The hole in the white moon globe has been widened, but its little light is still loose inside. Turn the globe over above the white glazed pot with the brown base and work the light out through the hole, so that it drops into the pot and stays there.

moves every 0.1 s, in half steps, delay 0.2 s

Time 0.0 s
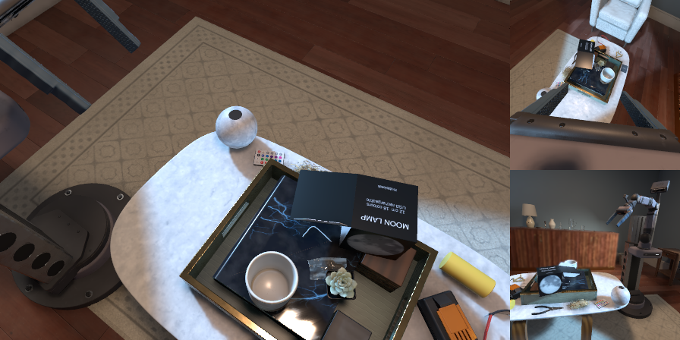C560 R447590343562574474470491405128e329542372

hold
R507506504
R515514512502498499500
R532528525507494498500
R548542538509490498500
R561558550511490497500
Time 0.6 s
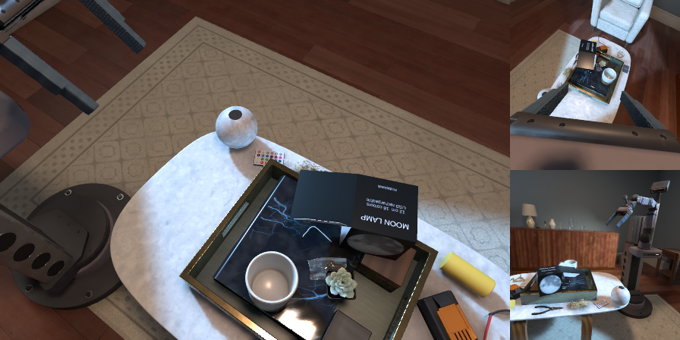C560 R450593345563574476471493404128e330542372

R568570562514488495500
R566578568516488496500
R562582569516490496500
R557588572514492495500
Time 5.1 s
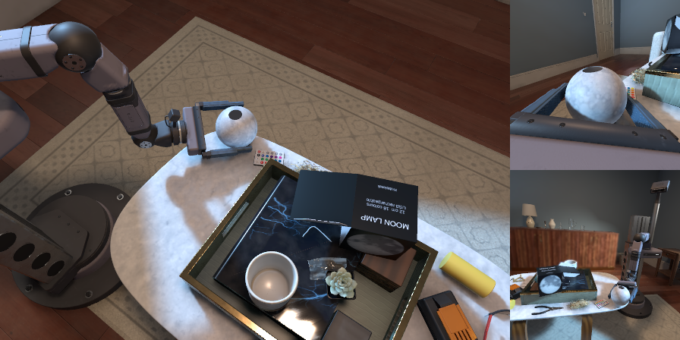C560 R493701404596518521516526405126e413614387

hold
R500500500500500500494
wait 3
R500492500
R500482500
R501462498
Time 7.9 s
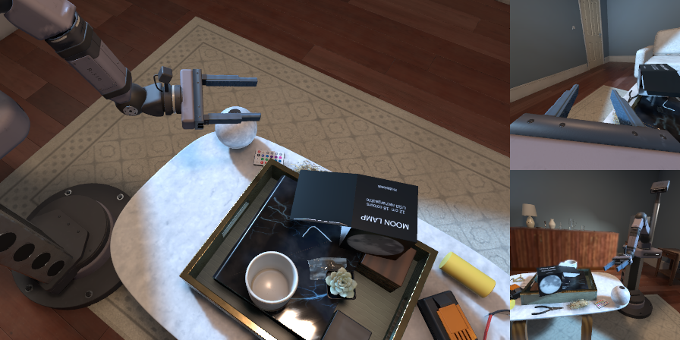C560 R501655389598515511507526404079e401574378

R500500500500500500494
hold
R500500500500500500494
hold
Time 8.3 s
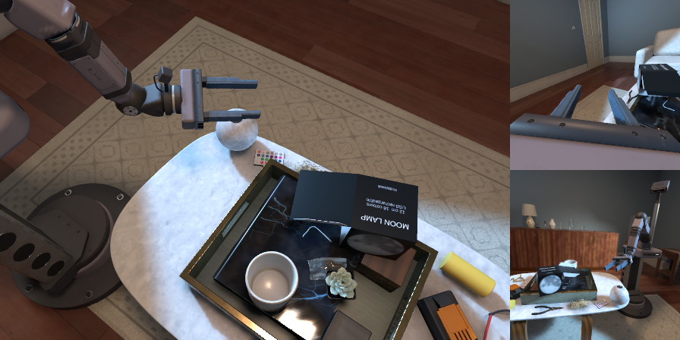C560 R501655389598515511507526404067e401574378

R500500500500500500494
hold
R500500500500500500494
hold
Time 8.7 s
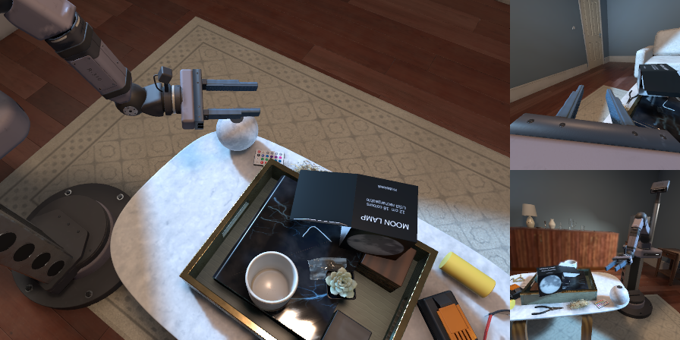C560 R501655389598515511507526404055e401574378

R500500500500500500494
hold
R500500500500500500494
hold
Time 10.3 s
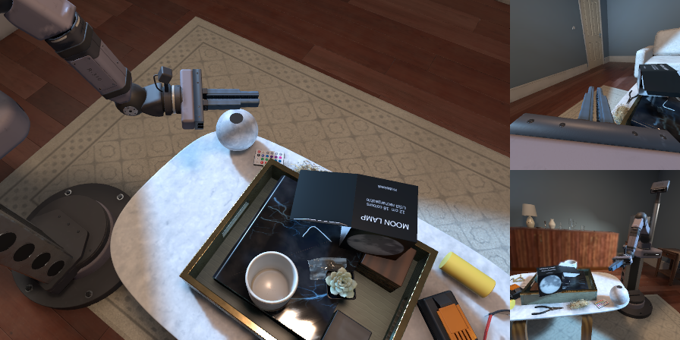C560 R501655388598515511507526404007e401574378

R500500500500500500540
R499508504498500506540
R495518511499498512540
R485534519498496524540
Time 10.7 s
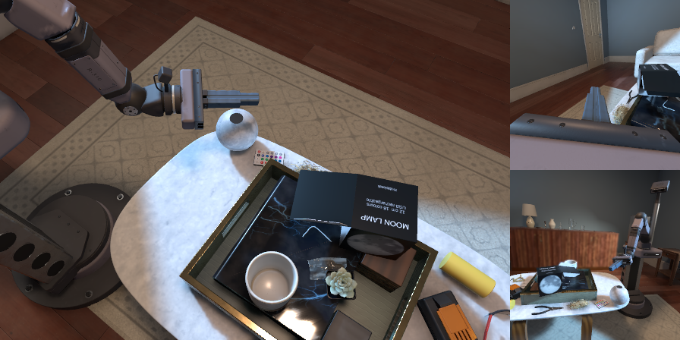C560 R501655388598515511507526404004e401574378

R472550526494494536540
R457560530492494544540
R442564530493494550540
R437556526493494548516
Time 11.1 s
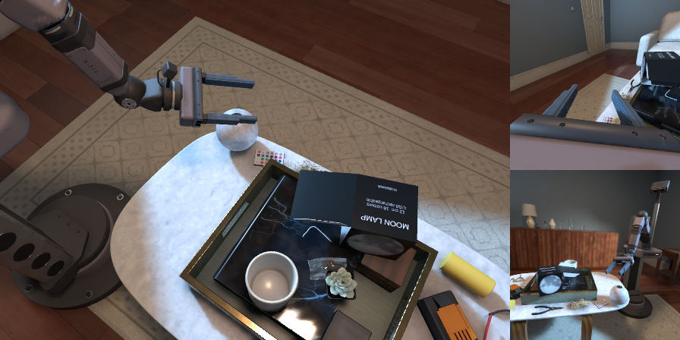C560 R497662392594532513505524403084e398571379

R438544521493494542500
R451530514494494531500
R467518508497496520500
R482510504497498510500
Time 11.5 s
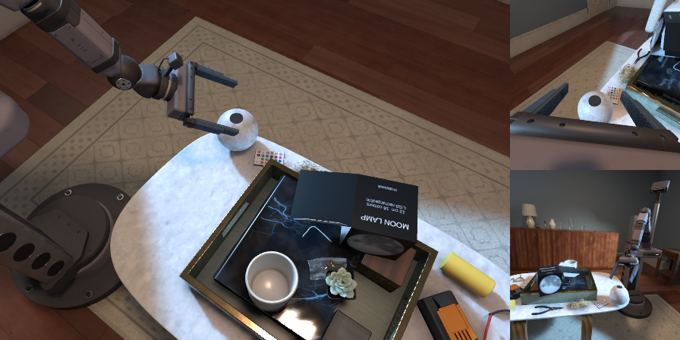C560 R484674398577562514502520402128e392564381

R493504502499500504500
hold
hold
hold
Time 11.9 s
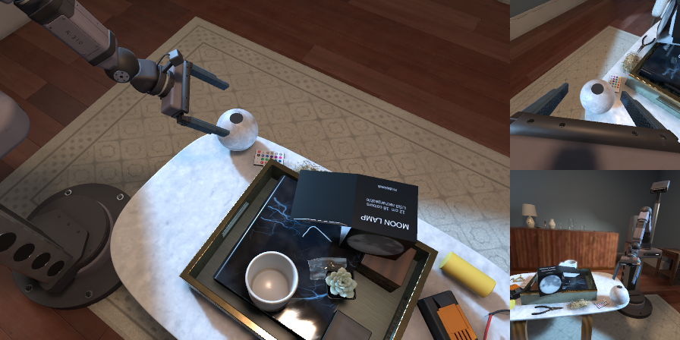C560 R479676399570569514502519402128e390563381

hold
R502504499501500496500
R502510499503500490500
R503520497504498485500
R505526497506498479500
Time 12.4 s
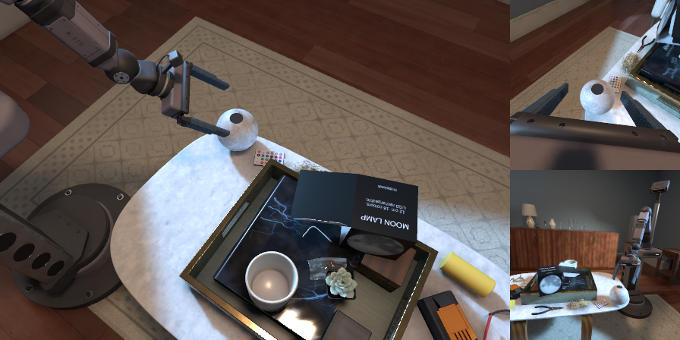C560 R480677399571569514502519402128e391563381

R505532495507498473500
R505536495508496469500
R505538495509496467500
R509534496508498469500
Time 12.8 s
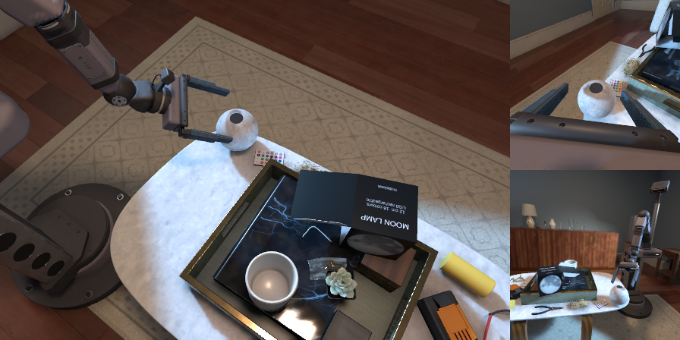C560 R481683398582554519507523403128e398571381

R515534500506500471500
R520532503505502472500
R523532508504504476500
R528532512503504480500
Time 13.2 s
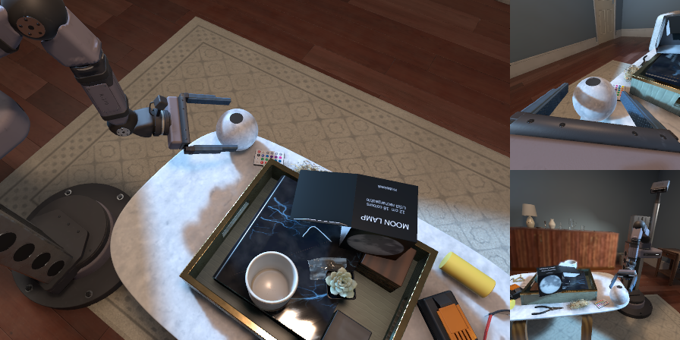C560 R484691398592533522514525404128e409590381

R528528512502504484500
R525524509501504488500
R520520510
R517514507501500498500
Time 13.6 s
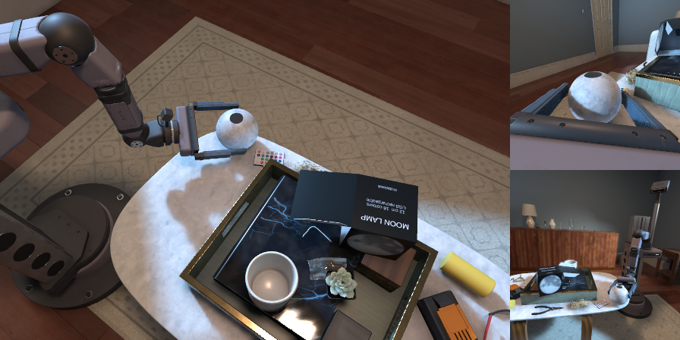C560 R490698400596520520514525404128e413607384

R514508504
R508506502
hold
hold
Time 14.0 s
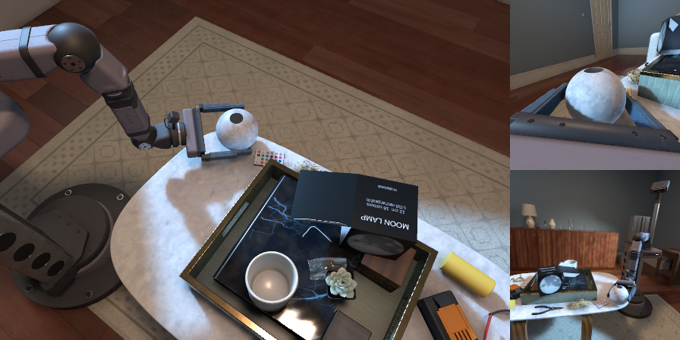C560 R493700401597518519515525404128e413613385

R500500500500500500494
hold
R500500500500500500494
hold
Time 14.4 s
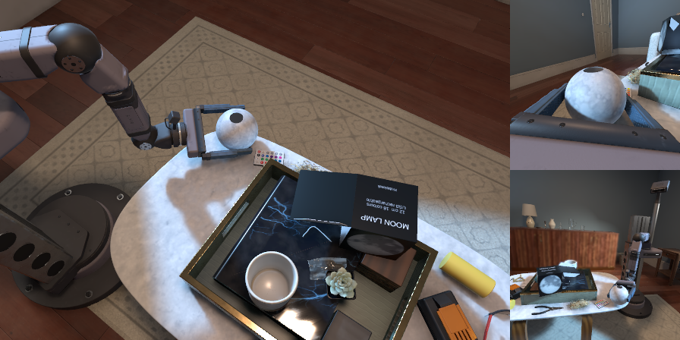C560 R493701401596518519515525404122e413613385

R500500500500500500494
hold
hold
hold
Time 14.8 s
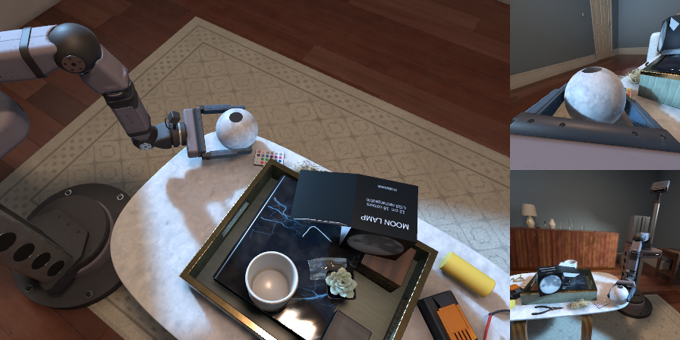C560 R493701401596518519515525404120e413613385

R500494500
R500482500
R502462499
R503444497500502500500
R506422491
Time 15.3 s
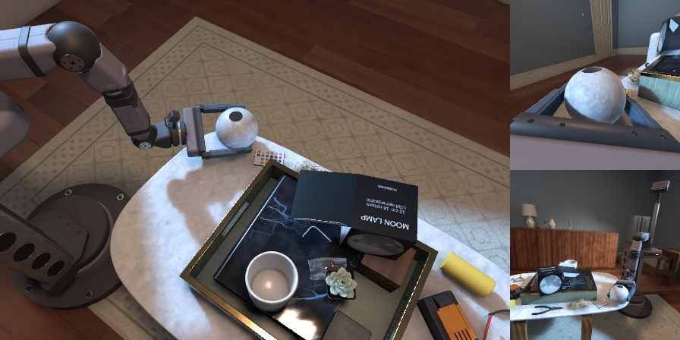C560 R493699401596518519515525404120e413612385

R508406488501502498500
R513396476501504498500
R519392468498506499500
R524396457498508499500
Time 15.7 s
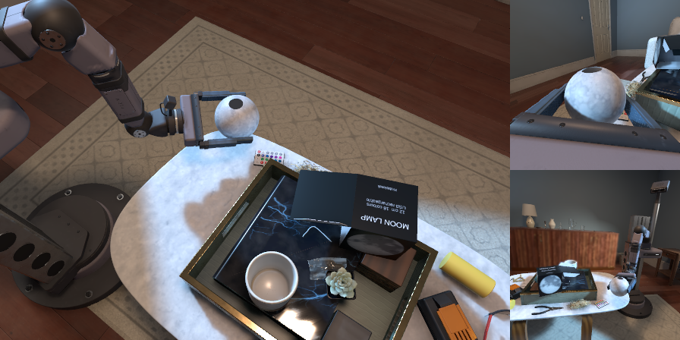C560 R494683400597517518513526404120e410596384

R527400447499510498500
R531406434499512496500
R534414422499514496500
R534428412500516494500
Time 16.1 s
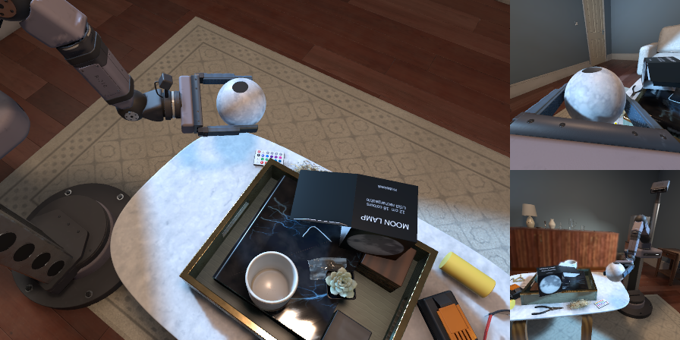C560 R499660391598517513508525403120e403577379

R534440406500518492500
R533452395498518491500
R530464390498518491500
R526476383498520491500
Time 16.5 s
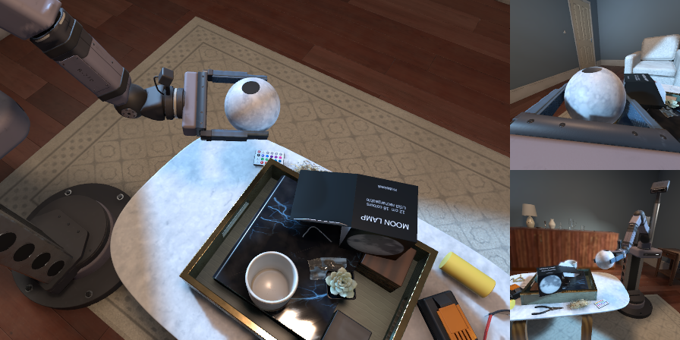C560 R506644372599512501498524403120e398569371

R522486382499520489500
R518492381503520488500
R512498379508520488500
R505502381517518484500
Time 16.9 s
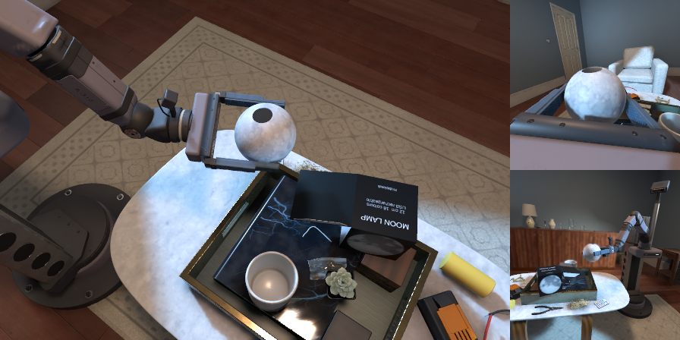C560 R512638346599505487486523404120e399572362

R502502380526518480500
R498504379535518476500
R493502382543514472500
R491502390552510469500
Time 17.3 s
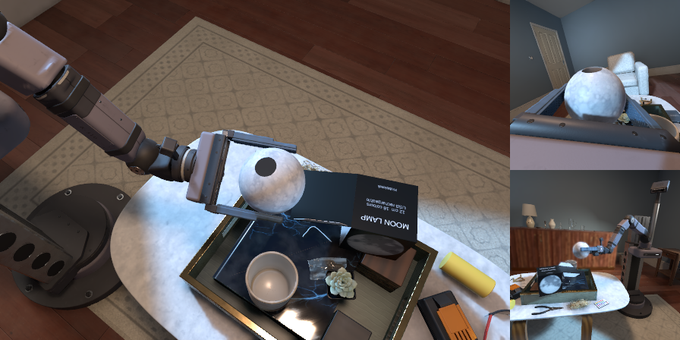C560 R514638320596496473477538410120e402580352

R489500404561508465500
R491500433568502465500
R494500455574496464500
R496500476578492463500
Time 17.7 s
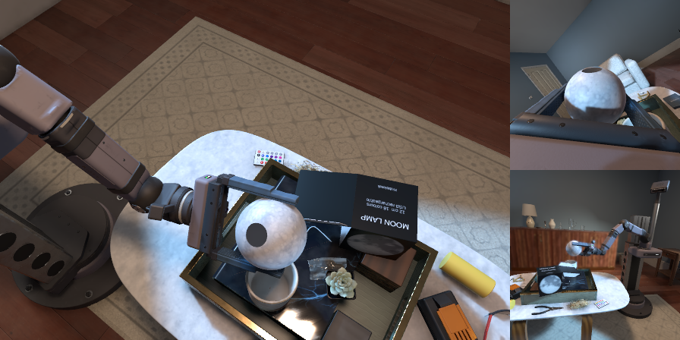C560 R512638296592487462483573434120e403589343

R498500491580488464500
R500500500581486462500
R500498500583486462500
R499500502582484464500
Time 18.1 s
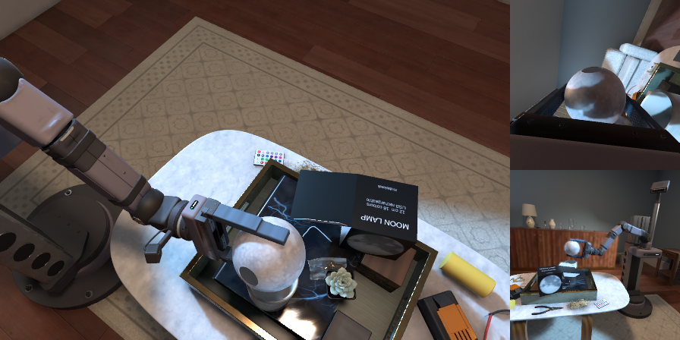C560 R511638289590485459511599486120e403592340

R499498502580486464500
R500500500573488468500
R502500501561488473500
R500500500543492481500
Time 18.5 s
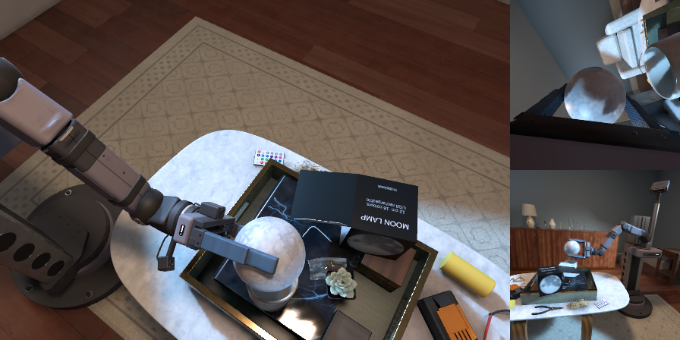C560 R511638289590485458536581547120e403592340

R500500500528496487500
R500500500514498494500
hold
R500500500500500500500
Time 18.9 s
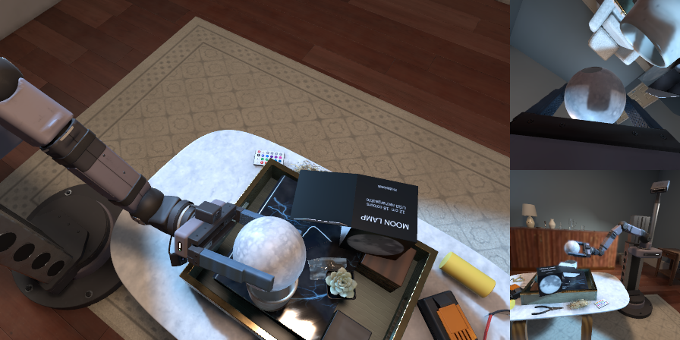C560 R511638290590485458543552573120e403592341

hold
R500500500502500499500
R501504498507498498500
R503508497512498495500
R504514493522496489500
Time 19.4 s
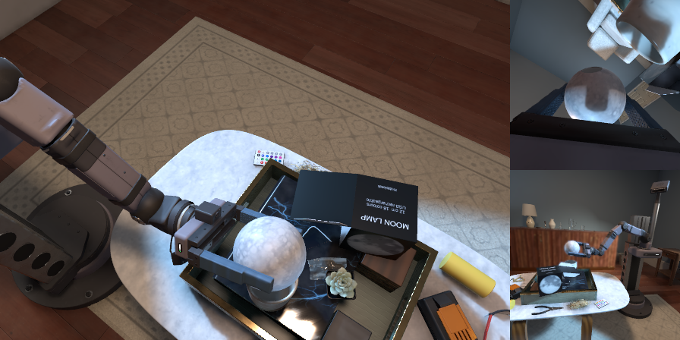C560 R511638289590485458543550575120e403592341

R504520493533494484500
R504522493540494482500
R504518493543494481500
R503514497545494481500
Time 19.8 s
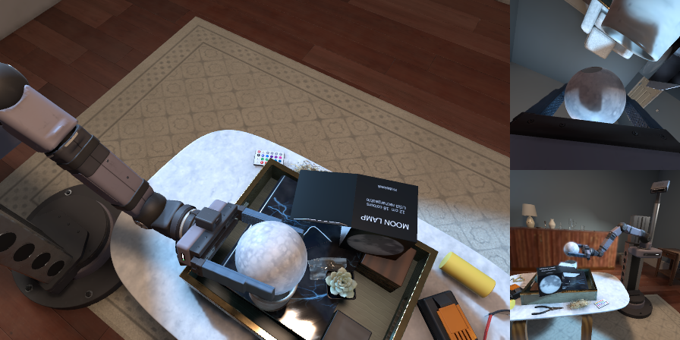C560 R512642288590485459544533583120e404595340

R501508498540492482500
R500504500536492483500
R501504498531494486500
R500502500524496490500
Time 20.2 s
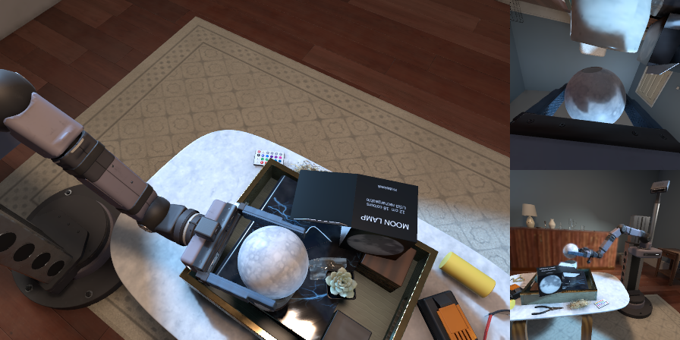C560 R513644287589485458542498591120e405598339

R500500500514498494500
R500500500507500498500
R500500500
hold
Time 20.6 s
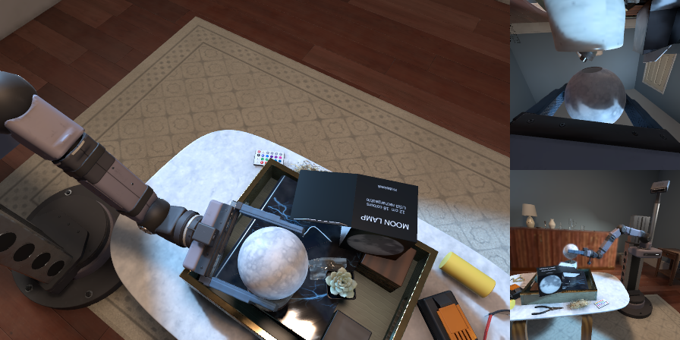C560 R513645287590485458538478590120e405599339

hold
hold
hold
hold
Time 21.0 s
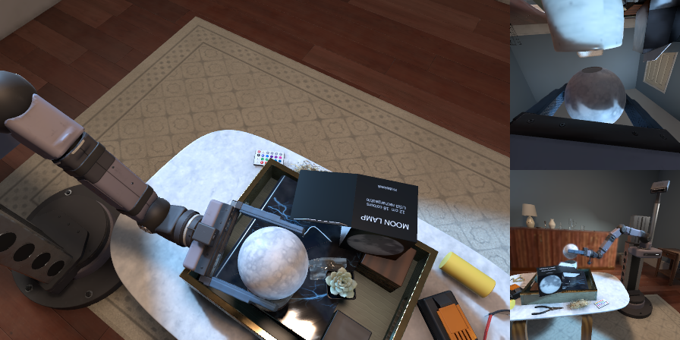C560 R513645287589485458538477589120e405599339

R500496500491502504500
R500490500479504509500
R500484500462506517500
R500480500446508525500
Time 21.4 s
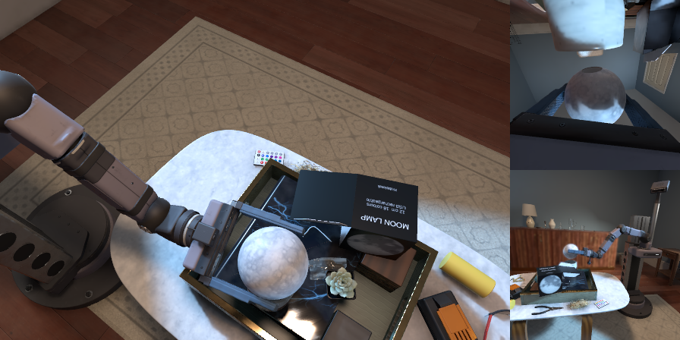C560 R513645287589485458539480590120e405598339

R500476500431512531500
R499476502422514537500
R501480511415514539500
R504480522412512540500
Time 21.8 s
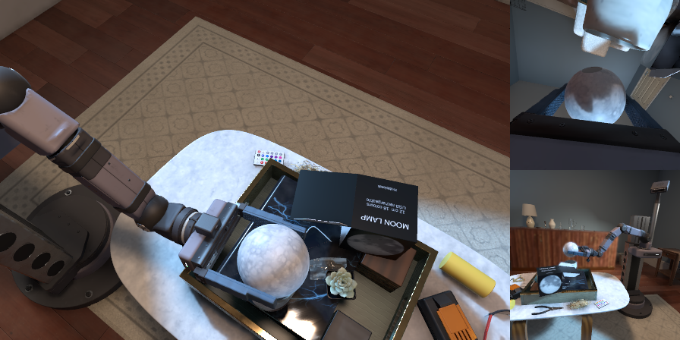C560 R513641287590484458544515589120e404595339

R505486541414508543500
R508486562412504542500
R508492583412500542500
R509494602414496543500
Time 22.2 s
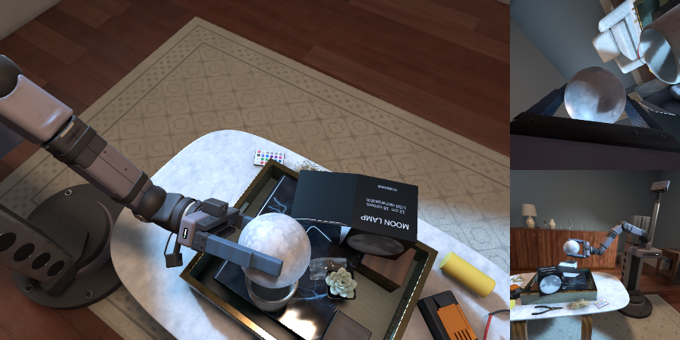C560 R514637292591486460533582547120e403590342

R506496614417492539500
R503498619420488534500
R499502624423486531500
R493502625426484528500
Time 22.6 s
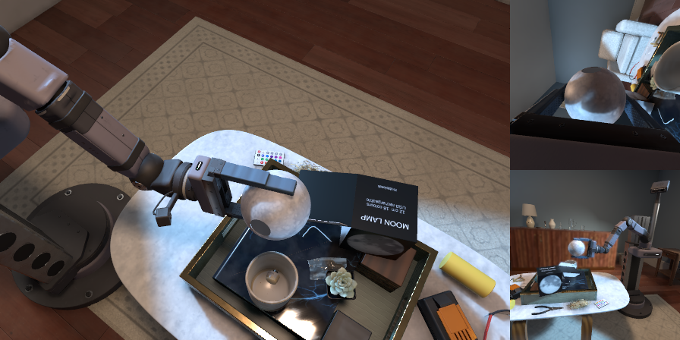C560 R515635314595494470502599486120e402581350

R489506625431480525500
R483510624434478521500
R479518621439478517500
R474528617446478514500
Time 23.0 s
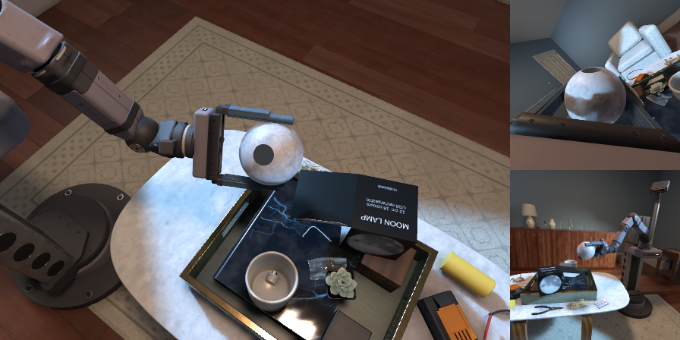C560 R514636341599502483487575435120e400574361

R471540612452478510500
R468552609459478507500
R467564599467480506500
R465572592476480504500
